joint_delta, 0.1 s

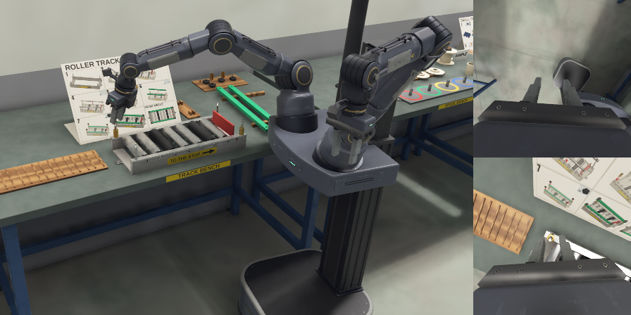R joints -11 64 -42 50 6 57 41, 688 -327 128, 20 -24 -95, -77 -64 0, 28. L joints -16 -15 -38 99 -28 86 -1, 268 448 332, 0 0 -100, 34 -94 0, 43. Torso joints 581. Base. Camera 1012 1426 981, -36 -79 -49, -92 38 6

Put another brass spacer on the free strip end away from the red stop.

R472441472562506501473500 L500500500501500499500500 B500500500
